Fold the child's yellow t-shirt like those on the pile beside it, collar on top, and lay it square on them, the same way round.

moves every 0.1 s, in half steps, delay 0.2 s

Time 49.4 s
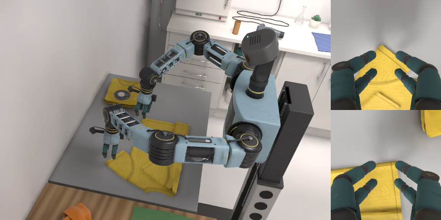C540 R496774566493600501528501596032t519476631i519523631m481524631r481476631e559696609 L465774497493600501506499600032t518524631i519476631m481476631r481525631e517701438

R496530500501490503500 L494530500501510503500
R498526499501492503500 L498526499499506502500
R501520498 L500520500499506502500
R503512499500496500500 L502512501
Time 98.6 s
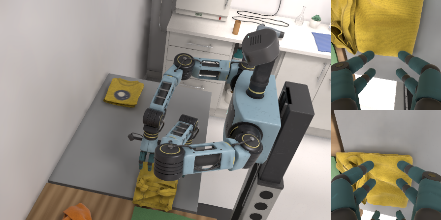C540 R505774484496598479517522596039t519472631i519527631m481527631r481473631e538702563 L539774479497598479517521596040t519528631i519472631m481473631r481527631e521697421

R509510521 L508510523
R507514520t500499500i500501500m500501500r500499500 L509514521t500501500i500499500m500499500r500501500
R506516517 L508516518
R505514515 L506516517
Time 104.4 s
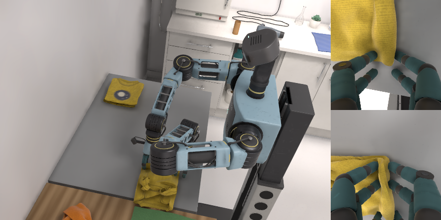C540 R508786491497598481517519597012t519482629i519511627m481511627r481485628e538706568 L542786486496598481517519597026t518520630i519478631m481477630r481519630e518705431

Rm500502501r500498501 L502504501
Rt500500501i500502501m500502501r500498502
Ri500502501m500502501
Rt500497501i500505501m500505501r500495502 Lt500502501i500499501r500504501
Rt500495500i500508501m500508501r500493502 Lt500504501m500499501r500505501
Ri500508501m500508501r500492502 Li500498501r500506501
Rt500496500m500507500r500491501 Lt500505501i500498500r500507501
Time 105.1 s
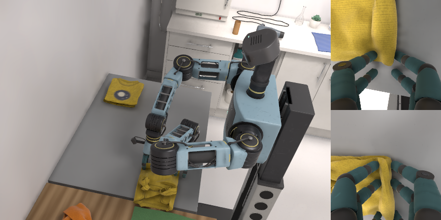C540 R508786492497598481517519597019t519481631i519516630m481516630r481484629e538707568 L542786487496598481517519597026t518520630i519478631m481477630r481518630e518705431

Rt500497501i500506501m500507501r500492502 L500502500t500505501r500508501
Ri500507501m500507501r500493502 Lt500506501r500508501
Rt500498500i500507501m500507501r500494501 Lt500506501r500508501
R501504503t500503499i500498500m500498500r500502500 Lt500499500i500503499m500504499r500498500
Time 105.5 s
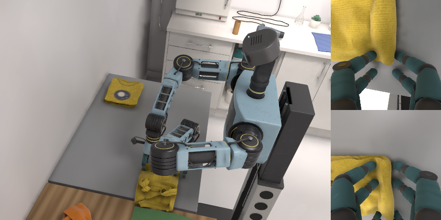C540 R508786491497598481517519597028t519476631i519520630m481521630r481478630e538706568 L542786486496598481517519597028t519521630i519476631m481476631r481520630e518705431

Rt500508498i500490498m500490498r500511497 L501504503t500495499i500509498m500510497r500491498
Rt500513496i500482494m500482494r500519494 Lt500490497i500516495m500517494r500484495
Rt500515495i500478491m500478491r500523491 Lt500488497i500518494m500517494r500482494
Rt500514495i500480491m500481491r500521491 Lt500487496i500520493m500518493r500482493
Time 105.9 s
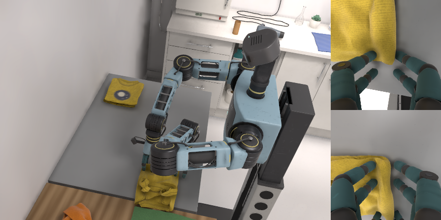C540 R508786491497598481517519597027t519477631i519520630m481520630r481477631e538707568 L542786486496598481517519597028t519521630i519478630m481479631r481520630e518705431

Rt500508498i500490496m500491497r500511496 Lt500493499i500511497m500508498r500491498
R503504503t500504500i500496500m500497500r500506499 L502502501t500497500i500504500m500502501r500498501
Rt500502500i500499501m500500501r500503500 L502504501t500499501i500501501m500499502r500501502
Rt500501501i500501502m500501502r500501501 Lt500500501i500500501m500498502r500503502
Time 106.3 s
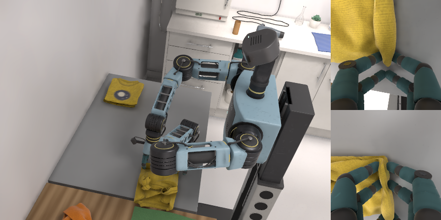C540 R508786491497598481517519597007t519485628i519508627m481508626r481488627e538707568 L542786486496598481517519597005t519511628i519490627m481493626r481505626e518705431

Rt500500501i500502501m500502502r500500501 Lt500500501i500499501m500497502r500503502
Ri500502501m500502502r500499501 Lm500497502r500503502
Rr500499501 Lt500500501i500498502m500497502r500503502
Ri500501500m500501500 Lm500497501r500503501
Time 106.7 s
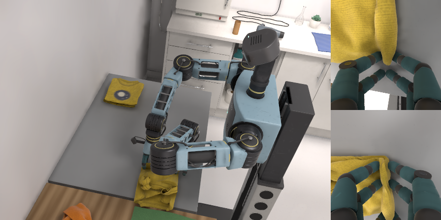C540 R508786492496598481517519597011t519484630i519511629m481511629r481487629e538706568 L542787487496598481517519597008t519513630i519489628m481491629r481508628e518705431

R503506499t500500501i500502501m500502501r500498502 Lt500503501i500496502m500496501r500505501
Rt500499501i500505501m500504501r500496502 Lt500505501i500495502m500494501r500507501
R503504499t500498501i500505501m500504501 Li500494502m500494501r500507501
Ri500504501m500504501r500495502 L501504498501500498500t500506501i500494502r500506501
Rr500494502 Lt500506501i500494502r500506501
